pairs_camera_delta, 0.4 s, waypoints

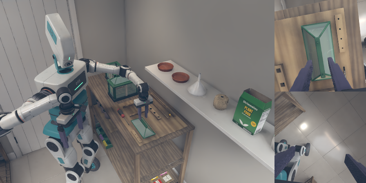R -331 231 1118, 0 83 56, -32 53 -79, 128. L 42 187 1578, 0 82 57, -90 25 -37, 40. Base. Camera 1159, 0 -83 -56

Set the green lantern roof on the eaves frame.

R: position x=+0 y=+0 z=+0 rotation rx=+0.1 ry=+0.0 rz=+0.0 | L: position x=+1 y=+31 z=+19 rotation rx=-0.9 ry=+0.0 rz=-0.4 | base forward=+0 left=+0 turn_left=+0.0
